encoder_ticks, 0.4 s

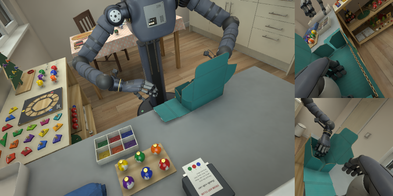R joints 8 56 -15 105 112 -51 -64, 476 -227 898, 21 45 -87, 36 79 50, 62, tips 15 8 125, 21 85 126, 4 86 125, -12 86 121, -28 88 109. L joints 43 40 -64 96 78 -56 -40, 474 93 777, 1 -1 -100, -15 99 -1, 51, tips 15 -14 124, 21 -80 125, 4 -79 125, -13 -80 121, -28 -82 109. Torso joints 687. Base. Camera 1078 -374 1410, -74 17 -65, 36 92 -17
2143,2686,1879,3241,3322,1463,1322,62,15,8,125,21,85,126,4,86,125,-12,86,121,-28,88,109,2542,2501,1318,3139,2940,1414,1588,51,15,-14,124,21,-80,125,4,-79,125,-13,-80,121,-28,-82,109,687,0,0,2048

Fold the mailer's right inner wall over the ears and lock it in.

2130,2642,1912,3143,3402,1386,1185,62,15,8,125,21,86,126,4,85,125,-12,86,121,-28,88,109,2529,2498,1317,3120,2952,1426,1561,48,13,-16,125,21,-79,125,4,-79,125,-13,-80,121,-28,-82,109,686,0,0,2048
